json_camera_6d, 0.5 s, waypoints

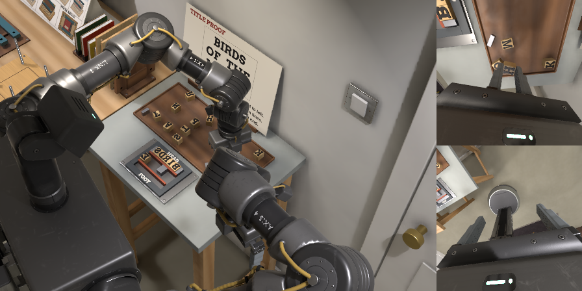R 39 186 1235, -1 61 79, 51 68 -52, 110. L 30 35 1775, -1 61 79, 91 -32 26, 25. Camera 2347, 1 -61 -79
{"right": {"position": [0.039, 0.186, 1.235], "rotation": [0.858, -0.398, 0.325, 0.513, 0.683, -0.520], "gripper": 0.110}, "left": {"position": [0.030, 0.035, 1.775], "rotation": [-0.416, -0.721, 0.554, 0.909, -0.322, 0.265], "gripper": 0.025}}

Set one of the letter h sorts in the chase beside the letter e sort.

{"right": {"position": [0.039, 0.186, 1.235], "rotation": [0.859, -0.397, 0.323, 0.512, 0.683, -0.521], "gripper": 0.110}, "left": {"position": [-0.051, 0.029, 1.778], "rotation": [0.546, -0.655, 0.522, 0.838, 0.437, -0.328], "gripper": 0.000}}
